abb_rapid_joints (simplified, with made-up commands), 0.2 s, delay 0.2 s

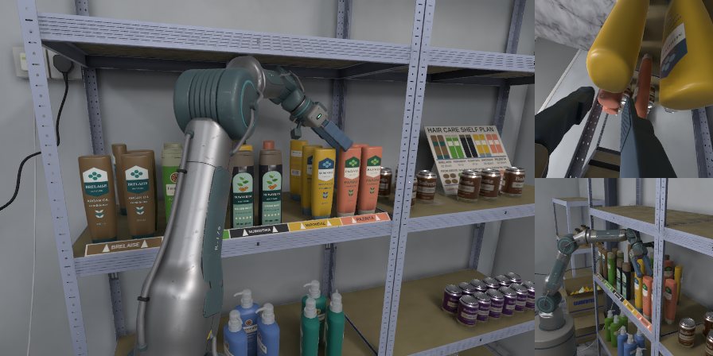R joints 33 18 69 -44 68 65, 481 -481 1240, -1 -76 -65, 100 -1 -1, 46. Torso joints 43. Base. Camera -298 -29 1333, 93 -28 -22, -29 -96 1
MoveAbsJ [32.8,18.2,68.8,-44.1,68.3,65.4], v10, fine, tool0;
g_MoveTo 45.9;
Set_torso [43.5];
Set_base [0.0,0.0,0.0];

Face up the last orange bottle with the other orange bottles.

MoveAbsJ [28.3,13.4,74.0,-48.6,64.7,66.2], v150, fine, tool0;
g_MoveTo 52.9;
Set_base [0.0,0.1,0.0];
